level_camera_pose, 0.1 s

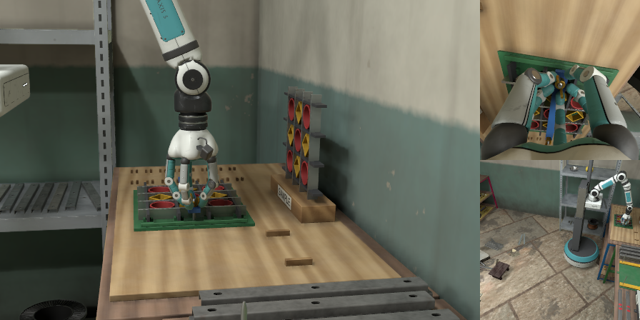R -92 345 1205, 1 100 0, -82 1 57, 27, tips 0 -20 148, 25 -8 148, 11 16 147, -14 20 148, -18 -6 147. Base. Camera 414, 0 21 98, 100 -1 0
R477586551501600500418501557027t500500500i500500500m500500500r500500500l500500500 B500500500

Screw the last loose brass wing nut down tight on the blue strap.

R477587551501600500428501569000t500516490i471510484m487481486r515479485l520506487
